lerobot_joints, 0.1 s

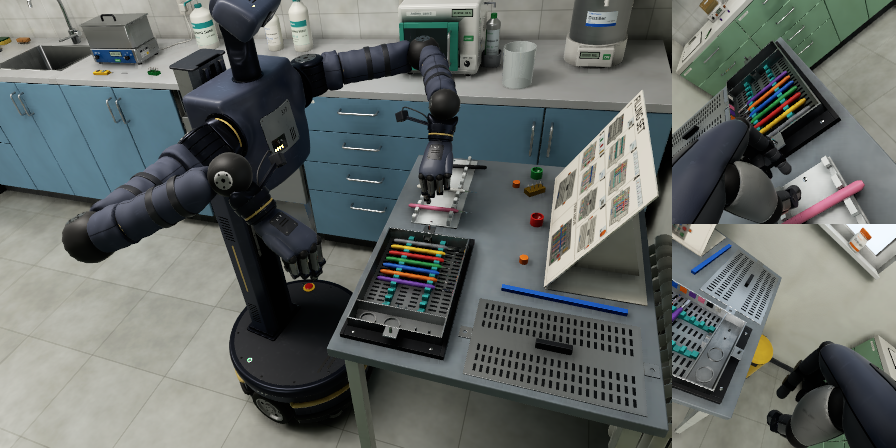R joints 132 88 -109 118 84 -78 31, 459 -400 1083, 0 0 -100, 100 0 0, 6, tips 15 32 124, 15 61 125, 7 44 74, -10 40 66, -22 39 59. L joints 93 40 -94 101 105 -54 -23, 503 58 956, 0 3 -100, -17 99 2, 5, tips 16 -32 124, 15 -62 125, 6 -43 74, -9 -41 66, -21 -39 59. Torso joints 653. Base. Camera 913 -904 1707, -47 63 -61, 85 51 -13
{"right_j1.pos": 132.4, "right_j2.pos": 87.6, "right_j3.pos": -109.3, "right_j4.pos": 117.9, "right_j5.pos": 83.6, "right_j6.pos": -77.7, "right_j7.pos": 30.9, "right_grip.pos": 6, "right_thumb_x.pos": 14.9, "right_thumb_y.pos": 31.7, "right_thumb_z.pos": 124.4, "right_index_x.pos": 15.5, "right_index_y.pos": 61.5, "right_index_z.pos": 125.1, "right_middle_x.pos": 6.6, "right_middle_y.pos": 43.9, "right_middle_z.pos": 74.0, "right_ring_x.pos": -10.1, "right_ring_y.pos": 40.4, "right_ring_z.pos": 65.6, "right_little_x.pos": -21.6, "right_little_y.pos": 39.3, "right_little_z.pos": 59.3, "left_j1.pos": 92.7, "left_j2.pos": 39.8, "left_j3.pos": -93.6, "left_j4.pos": 101.4, "left_j5.pos": 104.9, "left_j6.pos": -54.4, "left_j7.pos": -23.4, "left_grip.pos": 5, "left_thumb_x.pos": 15.6, "left_thumb_y.pos": -32.0, "left_thumb_z.pos": 123.9, "left_index_x.pos": 15.4, "left_index_y.pos": -61.5, "left_index_z.pos": 125.2, "left_middle_x.pos": 6.0, "left_middle_y.pos": -43.1, "left_middle_z.pos": 73.6, "left_ring_x.pos": -9.5, "left_ring_y.pos": -40.7, "left_ring_z.pos": 65.7, "left_little_x.pos": -21.3, "left_little_y.pos": -38.6, "left_little_z.pos": 59.1, "t1.pos": 653.2, "forward.pos": 0.0, "left.pos": 0.0, "turn_left.pos": 0.0}

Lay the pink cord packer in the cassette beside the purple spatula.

{"right_j1.pos": 132.4, "right_j2.pos": 87.6, "right_j3.pos": -109.3, "right_j4.pos": 117.9, "right_j5.pos": 83.5, "right_j6.pos": -77.7, "right_j7.pos": 30.8, "right_grip.pos": 6, "right_thumb_x.pos": 14.9, "right_thumb_y.pos": 32.0, "right_thumb_z.pos": 124.3, "right_index_x.pos": 15.4, "right_index_y.pos": 61.5, "right_index_z.pos": 125.0, "right_middle_x.pos": 6.6, "right_middle_y.pos": 43.9, "right_middle_z.pos": 74.2, "right_ring_x.pos": -10.2, "right_ring_y.pos": 40.4, "right_ring_z.pos": 65.8, "right_little_x.pos": -20.9, "right_little_y.pos": 39.3, "right_little_z.pos": 58.9, "left_j1.pos": 91.5, "left_j2.pos": 43.0, "left_j3.pos": -93.3, "left_j4.pos": 102.6, "left_j5.pos": 105.4, "left_j6.pos": -55.2, "left_j7.pos": -26.0, "left_grip.pos": 6, "left_thumb_x.pos": 15.5, "left_thumb_y.pos": -32.0, "left_thumb_z.pos": 123.8, "left_index_x.pos": 15.3, "left_index_y.pos": -61.3, "left_index_z.pos": 125.2, "left_middle_x.pos": 5.8, "left_middle_y.pos": -43.1, "left_middle_z.pos": 73.8, "left_ring_x.pos": -9.5, "left_ring_y.pos": -39.8, "left_ring_z.pos": 66.3, "left_little_x.pos": -21.1, "left_little_y.pos": -38.6, "left_little_z.pos": 59.2, "t1.pos": 653.2, "forward.pos": 0.0, "left.pos": 0.0, "turn_left.pos": 0.0}
